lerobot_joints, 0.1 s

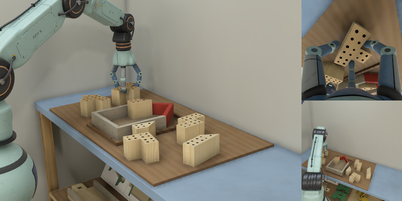R joints -35 53 58 -5 64 97, 529 377 69, 1 0 -100, 50 -87 0, 68, tips 0 -42 147, 37 21 146, -37 21 146. Torso joints 288. Base. Camera -122 -1272 576, 40 87 -31, 90 -43 -4
{"j1.pos": -35.0, "j2.pos": 52.7, "j3.pos": 57.5, "j4.pos": -4.8, "j5.pos": 63.8, "j6.pos": 96.8, "grip.pos": 48, "thumb_x.pos": 0.0, "thumb_y.pos": -42.3, "thumb_z.pos": 146.6, "index_x.pos": 36.6, "index_y.pos": 21.2, "index_z.pos": 146.4, "middle_x.pos": -36.6, "middle_y.pos": 20.8, "middle_z.pos": 146.2, "t1.pos": 288.0, "forward.pos": 0.0, "left.pos": 0.0, "turn_left.pos": 0.0}

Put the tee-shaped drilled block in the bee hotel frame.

{"j1.pos": -35.0, "j2.pos": 52.9, "j3.pos": 57.5, "j4.pos": -4.8, "j5.pos": 63.6, "j6.pos": 96.8, "grip.pos": 48, "thumb_x.pos": 0.0, "thumb_y.pos": -42.5, "thumb_z.pos": 146.6, "index_x.pos": 36.7, "index_y.pos": 21.4, "index_z.pos": 146.4, "middle_x.pos": -36.8, "middle_y.pos": 20.9, "middle_z.pos": 146.2, "t1.pos": 288.0, "forward.pos": -0.2, "left.pos": 0.2, "turn_left.pos": 0.0}
